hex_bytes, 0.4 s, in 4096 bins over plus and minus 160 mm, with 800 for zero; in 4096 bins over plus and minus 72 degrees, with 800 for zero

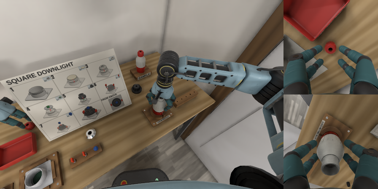R 85 463 304, 0 100 0, -88 0 48, 59, tips 18 -38 131, 19 37 131, -19 37 131, -19 -37 131. L -548 499 225, 0 100 0, -97 0 23, 35, tips 18 26 131, 19 -26 131, -19 -26 131, -19 26 131. Base. Head -6 53. Camera 1324, 0 80 60, 100 0 0

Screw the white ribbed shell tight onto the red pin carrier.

8047FD8078008008009207F98478008007C38008007B5800800848800800800800800800800AF3800800800800800800800800800800800800800800800800800
